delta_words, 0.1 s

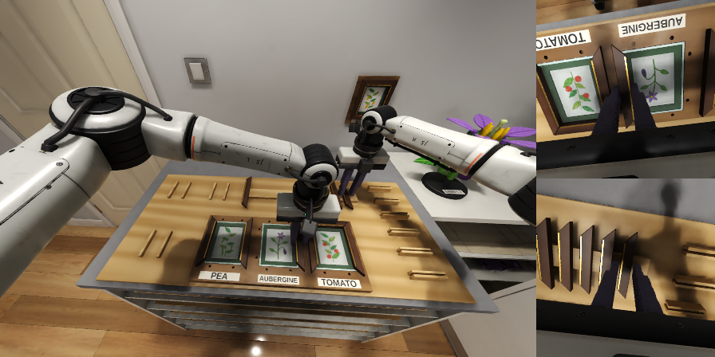R 272 454 422, 0 100 0, 100 0 -5, 25. L 83 454 241, 0 100 0, -100 0 5, 19. Base. Head 3 43. Camera 501, 0 68 73, 100 0 0

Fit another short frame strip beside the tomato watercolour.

R down 8 tipaway 0 L right 1 down 2 close 11 B500500500
